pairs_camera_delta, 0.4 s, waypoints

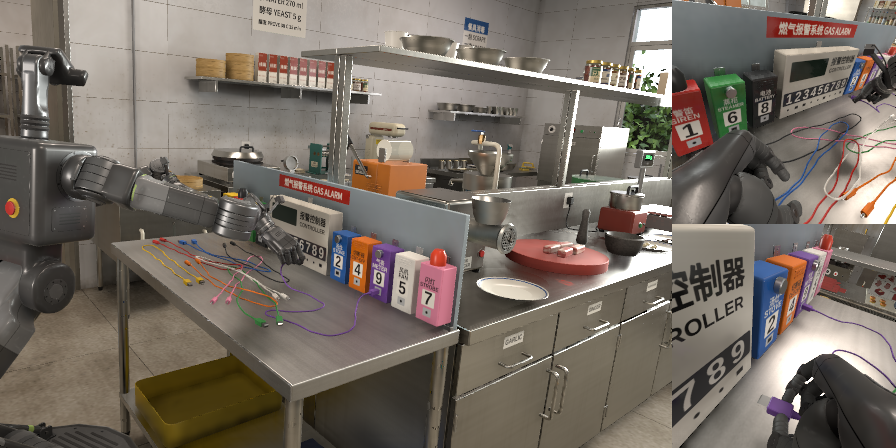R -128 125 1614, 23 83 51, 74 19 -65, 4, tips 19 33 107, 18 59 109, 6 45 63, -10 42 56, -22 41 51. L -519 -35 1854, 17 87 -46, -94 1 -33, 13, tips 15 -27 124, 15 -66 125, 6 -44 74, -10 -41 66, -21 -39 59. Base. Camera 526, 6 -98 -21

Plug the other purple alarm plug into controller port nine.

R: position x=+13 y=+6 z=-21 rotation rx=-1.1 ry=+8.8 rz=+2.0 grip=-4 thumb thumb_x=+2 thumb_y=+24 thumb_z=-16 index index_x=+5 index_y=-24 index_z=-18 middle middle_x=+0 middle_y=+0 middle_z=+0 ring ring_x=+0 ring_y=+0 ring_z=+0 little little_x=+0 little_y=+0 little_z=+0 | L: position x=+0 y=+0 z=+0 rotation rx=+0.1 ry=+0.0 rz=+0.0 grip=+1 thumb thumb_x=+0 thumb_y=+0 thumb_z=-1 index index_x=+0 index_y=-1 index_z=+0 middle middle_x=+0 middle_y=+0 middle_z=+0 ring ring_x=+0 ring_y=+0 ring_z=+0 little little_x=+0 little_y=+0 little_z=+0 | base forward=+0 left=+0 turn_left=+0.0
